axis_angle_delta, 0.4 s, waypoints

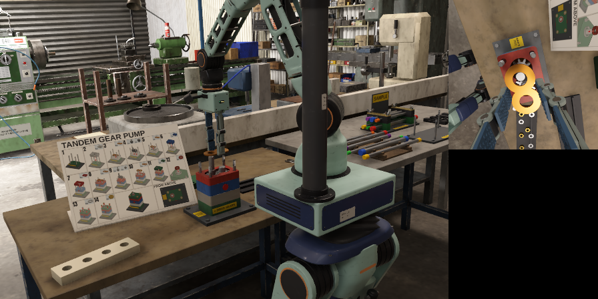R 434 55 227, 0 0 -100, 100 0 0, 43. Base. Camera -723 800 608, 80 -54 -27, -57 -82 -5

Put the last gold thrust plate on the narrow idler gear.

position: 0.0 0.1 -0.8; gripper: 4.0
base: 0.0 0.0 0.0
